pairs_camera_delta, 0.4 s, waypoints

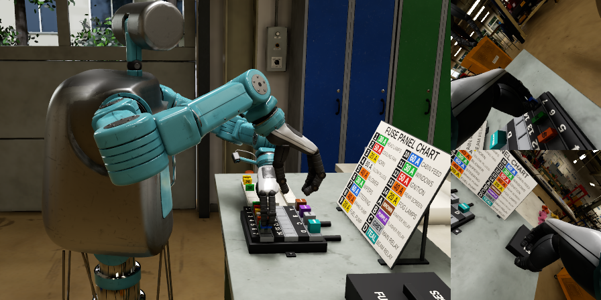R 141 75 1014, -1 97 24, 100 -1 7, 27, tips 15 26 124, 21 68 126, 4 68 125. L 102 179 1283, 0 99 16, -5 -16 99, 4, tips 15 -38 124, 21 -56 125, 4 -56 125. Base. Camera 559, 1 -97 -24

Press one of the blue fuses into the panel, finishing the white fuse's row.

R: position x=+0 y=+0 z=+1 rotation rx=-0.1 ry=+0.6 rz=+0.1 thumb thumb_x=+0 thumb_y=+0 thumb_z=+0 index index_x=+0 index_y=+0 index_z=+0 middle middle_x=+0 middle_y=+0 middle_z=+0 | L: position x=+0 y=+4 z=+1 rotation rx=-0.1 ry=+2.8 rz=+0.7 grip=-4 thumb thumb_x=+2 thumb_y=-22 thumb_z=-10 index index_x=-1 index_y=+15 index_z=-6 middle middle_x=+1 middle_y=+10 middle_z=-5 | base forward=+0 left=+0 turn_left=+0.0
